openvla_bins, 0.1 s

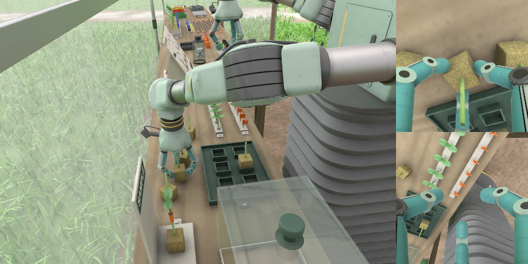R 112 -311 933, 7 84 53, 99 -11 4, 54, tips 0 -35 146, 30 18 147, -30 18 147. L -56 109 763, 7 84 54, -19 -52 83, 36, tips 0 24 146, 24 -13 146, -24 -13 146. Base. Camera 539, -7 -84 -54

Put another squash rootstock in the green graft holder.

128 128 128 128 128 128 96 128 128 128 128 128 128 128 128 128 133 124 124 127 117 121 38 128 128 128 128 128 128 128 128 128 128 128 128
